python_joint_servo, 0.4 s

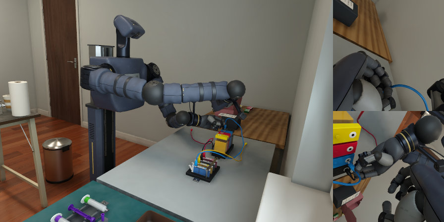R joints 84 2 -71 38 -47 94 -13, 590 115 239, 2 97 -23, -85 -10 -51, 6, tips 18 32 107, 18 63 108, 6 44 75, -10 40 66, -21 39 59. L joints 28 10 -48 103 -54 -98 157, 599 146 142, 99 4 -15, 5 -100 8, 0, tips 16 -38 107, 19 -53 110, 5 -33 94, -10 -41 62, -21 -40 56. Torso joints 604. Base. Camera 858 -922 469, -48 84 -25, 86 51 6
right.servo_j([1.475, 0.036, -1.245, 0.662, -0.823, 1.637, -0.219])
right.gripper.move(0.006)
right.move_thumb(0.018, 0.032, 0.107)
right.move_index(0.018, 0.063, 0.108)
right.move_middle(0.006, 0.044, 0.075)
right.move_ring(-0.010, 0.040, 0.066)
right.move_little(-0.021, 0.039, 0.059)
left.servo_j([0.482, 0.170, -0.840, 1.797, -0.945, -1.709, 2.733])
left.gripper.move(0.000)
left.move_thumb(0.016, -0.038, 0.107)
left.move_index(0.019, -0.053, 0.110)
left.move_middle(0.005, -0.033, 0.094)
left.move_ring(-0.010, -0.041, 0.062)
left.move_little(-0.021, -0.040, 0.056)
torso.move(0.604)
base.move(0.000, 0.000, 0.000)

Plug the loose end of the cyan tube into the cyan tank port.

right.servo_j([1.475, 0.034, -1.245, 0.659, -0.823, 1.638, -0.220])
right.gripper.move(0.007)
left.servo_j([0.465, 0.174, -0.844, 1.786, -0.955, -1.694, 2.763])
left.move_thumb(0.018, -0.044, 0.105)
left.move_index(0.020, -0.046, 0.105)
left.move_middle(0.005, -0.036, 0.098)
